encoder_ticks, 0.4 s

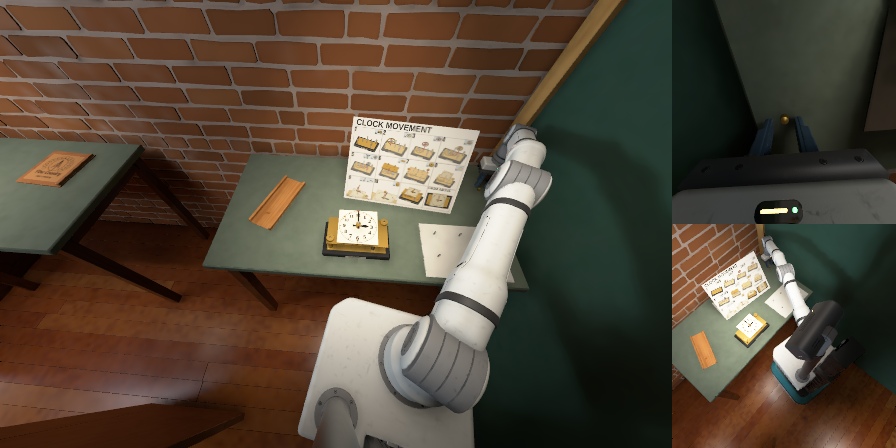R joints 18 73 35 0 72 -23, 775 -239 30, -1 1 -100, -7 100 1, 30. Torso joints 469. Base. Camera -8 169 708, 53 15 -83, 27 -96 0
2258,2884,2451,2049,2865,1789,30,469,0,0,2048

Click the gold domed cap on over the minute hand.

2258,2897,2452,2049,2851,1788,30,469,0,0,2048
